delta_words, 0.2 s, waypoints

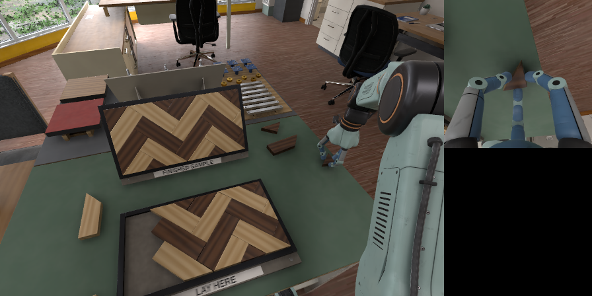R 396 578 495, -5 100 -6, 82 0 -58, 27, tips 0 -21 147, 19 11 147, -19 11 147. Base. Camera 601, 0 72 69, 100 0 0

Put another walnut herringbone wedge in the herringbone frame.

R left 1 up 12 near 1 tipaway 0 close 16t500504498i497498498m506497498 B500500500
